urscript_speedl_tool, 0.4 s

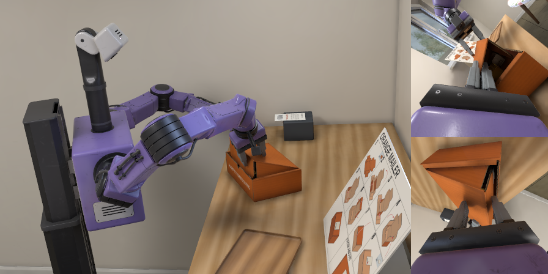R 83 625 1420, 14 87 48, -91 30 -28, 54. L 79 638 1557, 8 -1 -100, -38 93 -4, 8. Base. Camera 742, -3 36 93, 100 10 0

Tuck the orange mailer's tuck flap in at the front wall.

speedl(in_tool([0.000, 0.000, 0.000, 0.00, 0.00, 0.00]), a=5) # right
rq_move(114) # right
speedl(in_tool([-0.001, -0.001, -0.055, 0.00, -0.02, 0.01]), a=5) # left
rq_move(201) # left
set_base([0.000, 0.000, 0.000])
